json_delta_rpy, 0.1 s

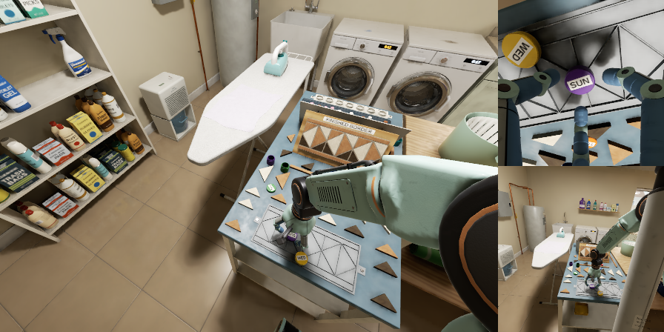R 310 280 40, 0 0 -100, 59 81 -1, 55, tips 0 -35 147, 31 18 147, -30 18 146. Base. Camera 38 256 665, 51 38 -77, 60 -80 0

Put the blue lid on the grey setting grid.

{"arm": {"position": {"x": 9.5, "y": -2.0, "z": 6.3}, "rotation": {"roll": 0.0, "pitch": 0.0, "yaw": -1.5}, "grip": 0.28, "thumb": {"thumb_x": 0.0, "thumb_y": 1.4, "thumb_z": 0.0}, "index": {"index_x": -1.4, "index_y": -1.0, "index_z": 0.0}, "middle": {"middle_x": 1.6, "middle_y": -1.1, "middle_z": 0.0}}}
